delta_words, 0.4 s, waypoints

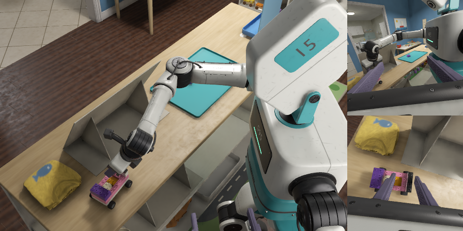R -196 997 695, -41 87 29, 52 -4 85, 56. L 122 796 407, -10 7 99, 100 0 10, 128. Base. Camera 1099, 0 73 68, 100 0 0

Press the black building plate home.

R left 16 down 2 near 26 tipaway 3 tipright 2 open 30 L right 0 tipaway 0 B500500500
